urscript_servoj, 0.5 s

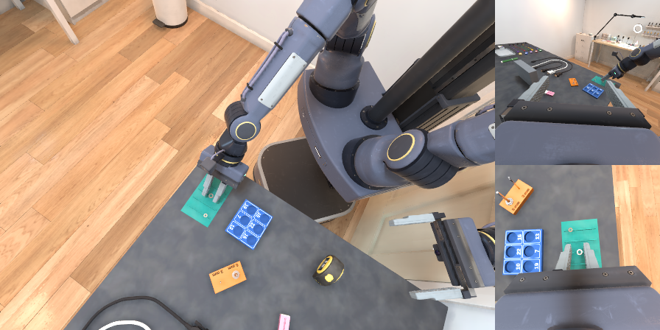R joints -49 57 -25 93 47 15 126, 530 127 814, 40 40 -83, 70 -71 0, 23. L joints 52 -16 -48 139 63 88 32, 223 376 1010, 97 -17 -15, -17 -99 1, 110. Torso joints 427. Camera 553 301 1444, -20 -34 -92, -96 26 11
servoj([-0.8525, 0.9995, -0.4410, 1.6160, 0.8170, 0.2554, 2.2018]) # right
rq_move(202) # right
servoj([0.9059, -0.2706, -0.8368, 2.4282, 1.0930, 1.5306, 0.5641]) # left
rq_move(0) # left
set_torso([0.427])

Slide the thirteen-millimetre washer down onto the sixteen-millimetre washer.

servoj([-0.8430, 1.0054, -0.4356, 1.6180, 0.8204, 0.2467, 2.1962]) # right
rq_move(209) # right
